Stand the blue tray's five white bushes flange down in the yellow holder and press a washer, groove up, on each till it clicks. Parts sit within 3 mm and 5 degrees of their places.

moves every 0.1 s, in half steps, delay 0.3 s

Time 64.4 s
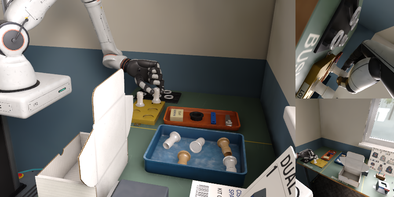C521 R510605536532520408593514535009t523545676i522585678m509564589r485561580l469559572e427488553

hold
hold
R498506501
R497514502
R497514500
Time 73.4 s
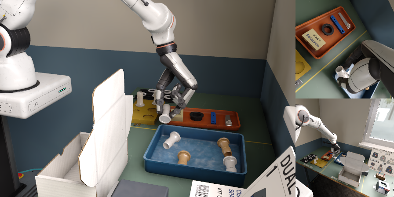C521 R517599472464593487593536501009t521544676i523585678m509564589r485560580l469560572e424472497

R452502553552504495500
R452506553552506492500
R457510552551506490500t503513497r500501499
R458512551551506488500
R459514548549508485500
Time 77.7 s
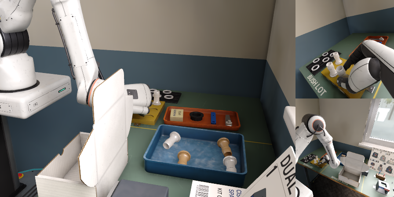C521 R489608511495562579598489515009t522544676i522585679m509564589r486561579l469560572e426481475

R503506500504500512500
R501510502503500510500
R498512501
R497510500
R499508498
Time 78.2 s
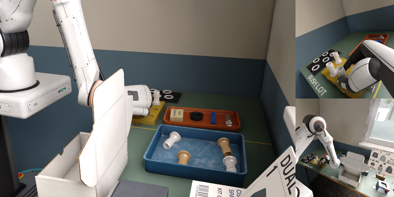C521 R489609511493560580599492515009t522544676i522585679m509564589r486561579l469560572e427482475

hold
hold
hold
Rt500506499i501493498
Rt499500500i500499500
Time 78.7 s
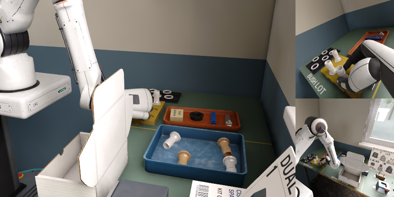C521 R489612511492559580599494515009t523544676i522585679m509564589r486561579l469560572e429484474

Rt500499500i500501500
Rt500499500i500502500
Rt500498500i500502500
Rt500497500i499503500
Rt500492500i499510499m500497504r500498505l501498505
Rt499493500i499510499m500499505l500498504
Rt499496500m500499511r500496506l501497508
Rt499500500i500502500m500501507r500498507l500499505
R497474502498498501500m500500504r500499506l500500504
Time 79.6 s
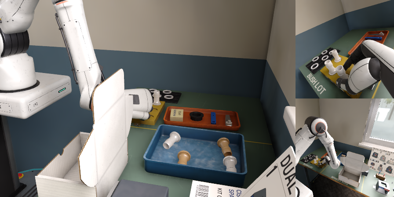C521 R489612511492559580599494515017t522539677i522591679m509563590r486560581l469559573e429484474

R494430505497496502500t500501500m499500503r500501505l501500502
R498406507492492506500r500500503l501500502
R508414504485486514500m500500503r500500503l501500502
R523440490479482522500m500500503l500500502
R537466466473486524500m500500503l500499502
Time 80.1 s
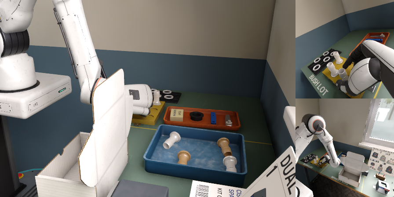C521 R489605511490560579599495516024t521535677i521598678m509562600r486557591l469557581e424479477

R546488446467492523500m500500503
R549498433464498523500l501499501
R550504428460506521500
R549508423458512518500
R553510418456516512500
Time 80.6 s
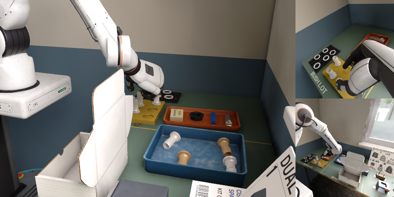C521 R495592504470572563595518525023t521535677i521598678m509562604r486557594l469556584e418471487

R554514417457520506500
R557518414457524501500
R558520412459526496500
R555524414461528490500
R547528417462528484500
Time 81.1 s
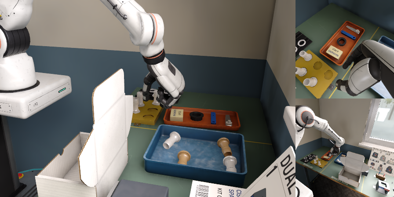C521 R510596482464585538592538503023t521535677i522598678m509562605r486557594l470555585e422473488

R527530431467526480500
R501528453474522480500
R487520474482516484500
hold
R494504499
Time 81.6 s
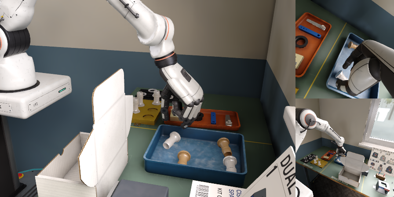C521 R524603458479596516591526468023t521536677i522598678m509562605r486557594l470555585e425476488

hold
hold
hold
R497522500499500498500
R497544500
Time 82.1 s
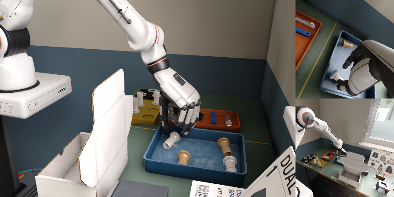C521 R523606454487599510590516460023t521536677i522598678m509562605r486557594l470555585e424474489

R497548500
R499530498
R499514498
hold
hold
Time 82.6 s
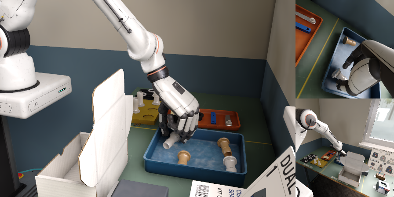C521 R523613454487599510590516460023t521536677i522598678m509562605r486557594l470555585e427477487

hold
R498500501t500505500i500495500
hold
Rt500505500i500494500
Rt500504500i500494500
Rt500504500i500494500
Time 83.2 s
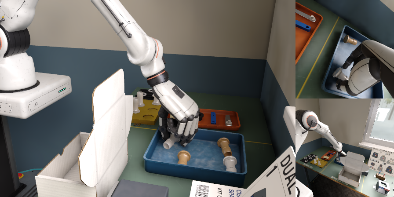C521 R523615454487599509590515460023t521536677i522598678m509562605r486557594l470555585e428478487

Rt500504500i501494500
Rt499500500i500498500
Rt500505498i501494498m500500499r500500499l500500499
R497500500t501510497i501490496m500500495r500500496l501500496
R499498498503504500500t502513496i502488496
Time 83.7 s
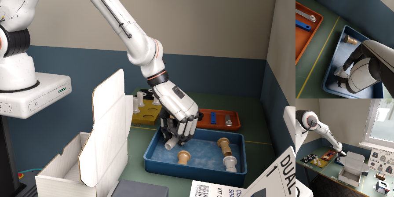C521 R523616454487599509590515460011t522543677i522589679m509562605r486557594l470555585e428478487

R504486489508516507500i501489497m500500495r500500496l501501496
R511476479513530513500m500500495r500500496l501501496
R521480471514544515500t501510498r500500496
R527492469510550515500m500500496r500501496l500501497
R526498472505552516500m500500496r500501496l500501497
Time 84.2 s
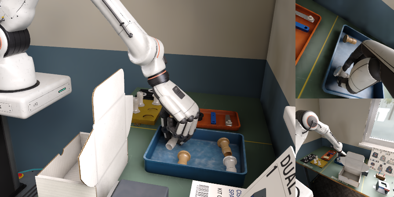C521 R524615454486598513588518456008t522545676i522586678m509562600r486557590l470556581e428478486

R524500476501554514500
R524500479499556511500m500500496r500501496l500501497
R524500481495558509500
R520500484492558509500m500501497r499501497l500501498
R517500486491556507500
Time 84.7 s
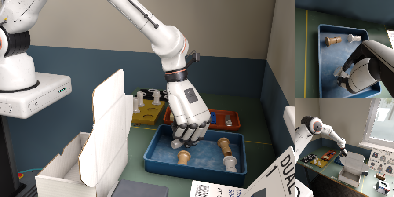C521 R530612447483594529556534424009t521544676i522586678m510562594r486557584l470557575e436486484

R519502488490556503500m500501498r499502499l500501499
R518502491488556501500
R517502492488556501500
R515502493487554500500t502511497r500502499
R515504493484554500500
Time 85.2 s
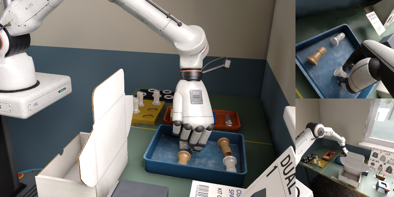C521 R536613442494595531506531405009t521544676i522586678m510563590r486559580l469559573e445495485

R515504493484554500500
R515508496486552498500
R512512496488544497500
R508510497493526498500
R502504499497508500500
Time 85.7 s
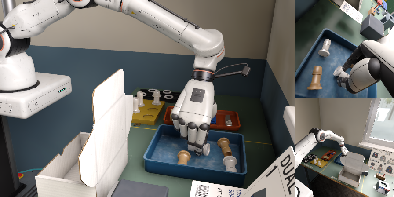C521 R542614439508598518457520412009t522545676i522586678m510564589r486561579l469559572e453507486

hold
hold
Rt501508498i501492498
Rt500503499i500497499
Rt500499500i500501500
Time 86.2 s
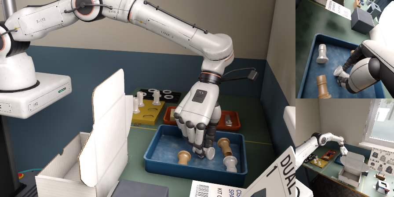C521 R544616438513599509439515422009t522545676i522586678m510564589r486561579l469559572e456516487

Rt500499500i500501500
Rt500498500i500502500
Rt500498500i499502500
Rt500494500i499507500m500499502r500499502l500499502
Rt500494500i499510500m500500503
Ri500511500m499498510r500497508l501497507
Ri500508500m499499507r500498505l501499504
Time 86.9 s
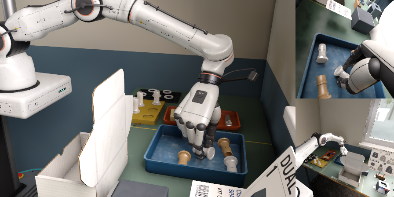C521 R544616438512599509439515422013t521542676i522589678m510564589r486561579l469559572e456516487

R498496501499500498500i500506500m500497507r500496506l501498507
R495484504492502493500m500498505r500497505l501499506
R492470506483504488500i500501500m500499505
R486468511476504486500i500497500m500502505r500500503
R482476516472504484500i500495500m500501502r500501502l501500501
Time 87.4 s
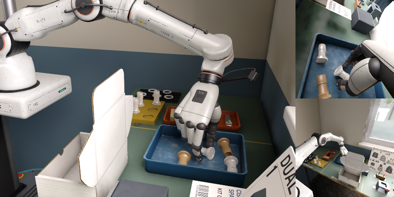C521 R544616438513599509439515422023t521536676i521600678m509561598r486557587l469557579e456515487

R481482518471504482500m500501502
R481482518471504482500r500501502
R479486519472504484500
R481488518475504484500r500501501
R487492510484502490500
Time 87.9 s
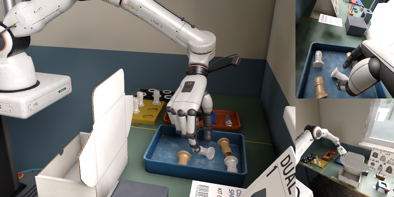C521 R541610440527596488438507422023t521536676i522599678m509561604r486556592l470556584e450499495

R495496504
hold
hold
R497498500
hold
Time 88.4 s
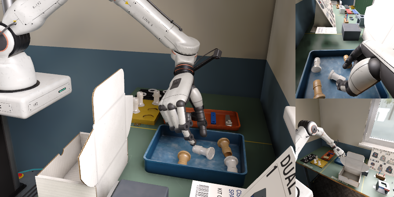C521 R539607443537588471438500422023t521536676i522598678m509561605r486557594l470556584e447493500

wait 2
R498498497
hold
R497498500
hold
R500500503500504500500
R501506504500512500500
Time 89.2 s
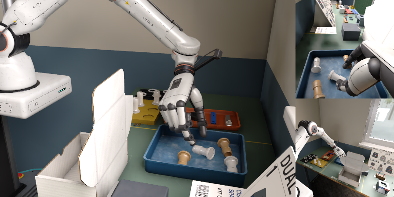C521 R538607443537588471437500422023t521536676i522598678m509561605r486557594l470556584e447493500

R501520507498514501500
R499536506498510501500
R498540501500506500500
R499536498
R499522498
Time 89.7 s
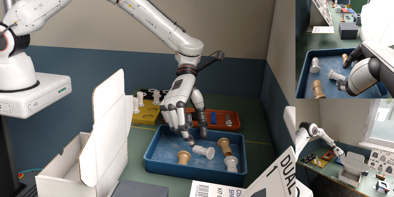C521 R539609444534588468432500426023t521536676i522598678m509561605r486557594l470556584e450497501

hold
hold
R498500501t500501500i500499500
Rt500503500i500496500
hold
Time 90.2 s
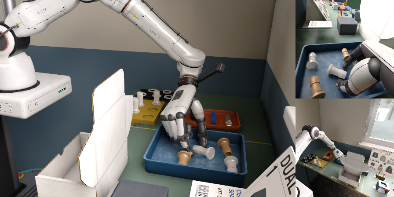C521 R539617444533588467430500428022t521536676i522598678m509561605r486557594l470556584e453502500

Rt500503500i500496500
Rt500503500i500496500
hold
Rt499503500i500496500
Rt499503500i500496500
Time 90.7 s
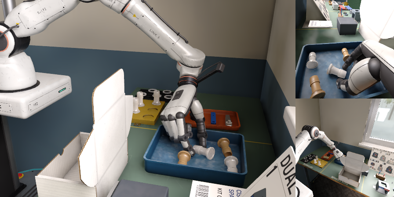C521 R539617444533589467430500428017t522539676i522594678m509561605r486557594l470556584e453502501

Rt499503500i500496500
R497494500498498501500t499503500i500496500
R493468513499490511500t499504500i500496500
R485438530499480524500i500495500
R477430549499474534500t500499500i500499500
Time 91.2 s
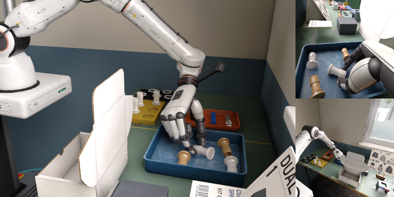C521 R539617444533589467430500428011t522543676i522588678m509561605r486557594l470556584e453502501

R467446559496470541500t501504499i501495498m500501499r500500499l500500499
R465458563496470544500t501510497i501491497m500500496r500500496l500500496
R464466564497472545500t501513497i501489497m500499495l501500496
R465474563499472547500t501512497m500500495r500500496l501501496
R467478562497472548500t501512497i502489497m500500495r500500496l501501496
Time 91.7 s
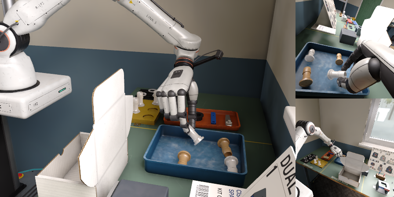C521 R532604455515595471451481415008t521544676i522585678m509562605r486557593l470556584e448494506

R467484559496474547500m500500496r500500496
R467488559497474548500m500500496r500501496l500501497
R468492556498474550500m500500496r499501496l500501497
R469494555500476548500m500500496r499501496l500501497
R469498555500476548500m500500496r499501497l500501497
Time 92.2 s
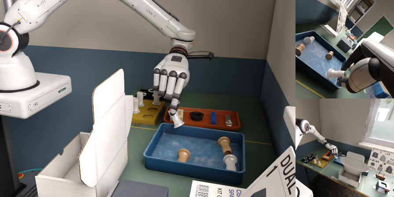C521 R523598470485594468482466408007t522545676i522585678m509562597r486557587l470557578e446491515

R471500553500476548500
R471502551500476548500m500501497r500502498l500501498
R471506551500478548500
R473510549501478547500m500502498r500502499
R473514547501478547500r499502499
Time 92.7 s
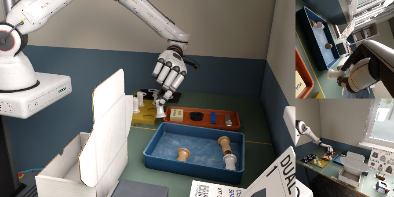C521 R512596486451576458525466409007t521545676i523585678m510562591r486558581l469559573e447495524

R475518545501478547500
R478526543503478549500
R486534534503480543500
R494538522504484535500
R497526510503490520500
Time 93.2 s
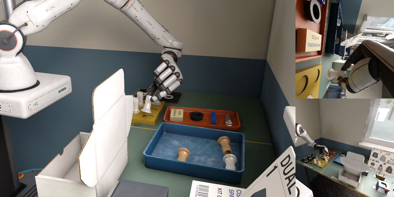C521 R504598499433549445556485418008t521545676i523585678m510564589r485561580l469559572e449501533

hold
hold
hold
R498492497515500483500
R498484494525500467500
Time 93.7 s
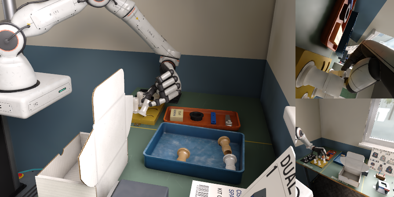C521 R503604503429534438566499425008t521545676i523585678m510564589r485561580l469559572e452509538

R495478494531502458500
R492484493531500458500
R492484493531498458500
R492486493526498462500
R495492497516498475500
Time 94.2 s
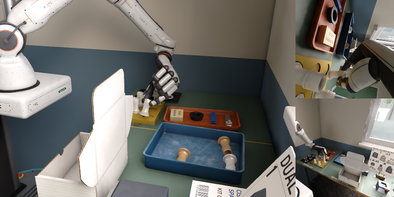C521 R503603502440560447565498424008t521545676i523585678m510564589r485561580l469559572e445495533

hold
R499498498
hold
hold
hold
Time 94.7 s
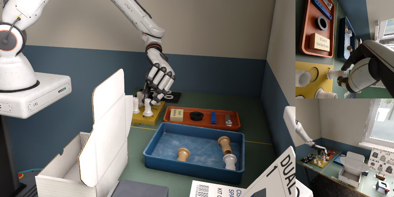C521 R503602502457579457566495425008t521545676i523585678m510564589r485561580l469559572e432480527

R499508498503500500500
R499516498
R499518498503500500500
R500512500
R499506498
hold
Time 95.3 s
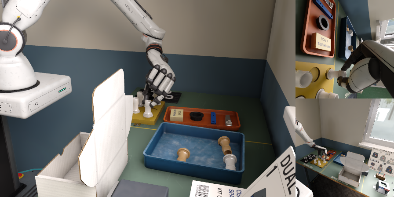C521 R503603502456580458565496424008t521545676i523585678m510564589r485561580l469559572e433480527

hold
Rt502506499i501494499
Rt501500500i500499500
Rt500499500i500501500
Rt500498500i500501500
Rt500498500i500502500
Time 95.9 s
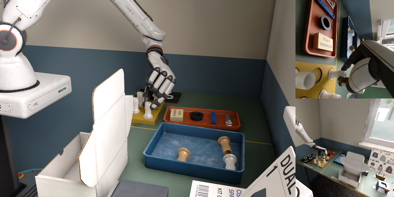C521 R504606502456580459565497424008t520545676i523585678m510564589r485561580l469559572e434481527

Rt500498500i499503500
Rt500492500i499510499m500498506r500500504l501498505
Rt501493500m500499505r500499506l500498505
Rm499498511r501495507l501498508
Rm499500506r500498507l501498506
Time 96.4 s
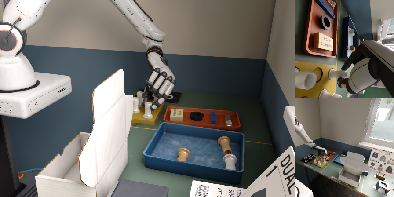C521 R503606502456580459565497424012t520542676i522588679m510564589r485561580l469559572e434481527

R500476500501502502500m499501506r500501505l500500504
R504436502505504503500m500500503r500501505l500500502
R522428480513506507500m500500503l501500502
R553460441521508514500m500500503
R571490409531506517500m500500503r500499501l501500502
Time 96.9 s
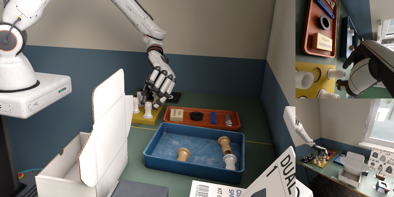C521 R503605502456580459565497424023t521535676i522597678m509562600r486558590l469556581e434481527

R574502396540498515500m500500503r500499501l500499501
R567502394543490507500
R564504397542482498500
R564504397540476489500
R562506398536472482500
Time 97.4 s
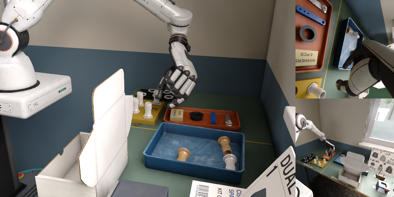C521 R519596484444581482562527426023t521535676i522597678m509562605r486557594l470555584e438483514

R561506396530468474500
R558506399524466469500
R556506400514466463500
R553510400508468461500
R548512399499470460500
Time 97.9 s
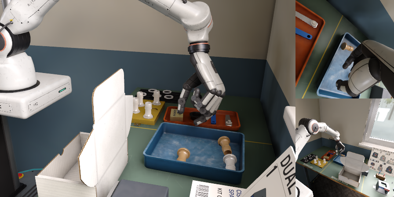C521 R537598458455589497581539456023t521535676i522597678m509562605r486557594l469555584e442489494

R542516398491472459500
R534520410487478464500
R525524432486486473500
R515522460488494481500
R505512483
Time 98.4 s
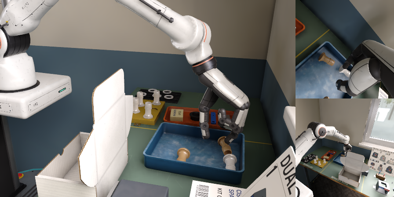C521 R553602431487599489598511484023t521535676i522597678m509562605r486557594l469555584e441493480

hold
hold
hold
hold
hold
